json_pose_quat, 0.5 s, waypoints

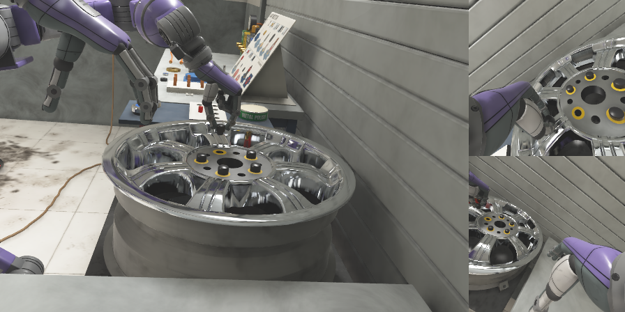R 418 -311 1043, 0 0 -100, 100 0 0, 96, tips 15 -12 123, 21 106 124, 4 106 125, -13 107 122. L 604 59 914, 0 0 -100, -100 1 0, 7, tips 15 -32 124, 15 -62 125, 7 -45 63, -10 -43 55. Base. Camera 525 -830 1197, 12 92 -37, 99 -9 10
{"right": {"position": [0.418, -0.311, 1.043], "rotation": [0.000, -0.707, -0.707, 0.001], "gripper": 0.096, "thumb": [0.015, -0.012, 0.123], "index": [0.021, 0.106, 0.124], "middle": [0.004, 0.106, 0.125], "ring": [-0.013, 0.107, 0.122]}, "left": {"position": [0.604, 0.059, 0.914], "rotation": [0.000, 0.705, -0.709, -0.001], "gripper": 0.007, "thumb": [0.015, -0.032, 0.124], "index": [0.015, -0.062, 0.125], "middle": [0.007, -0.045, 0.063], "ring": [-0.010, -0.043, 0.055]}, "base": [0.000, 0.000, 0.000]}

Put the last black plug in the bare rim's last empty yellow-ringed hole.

{"left": {"position": [0.603, -0.001, 0.899], "rotation": [0.001, 0.705, -0.710, 0.000], "gripper": 0.000, "thumb": [0.017, -0.046, 0.120], "index": [0.017, -0.048, 0.121], "middle": [0.006, -0.045, 0.063]}}
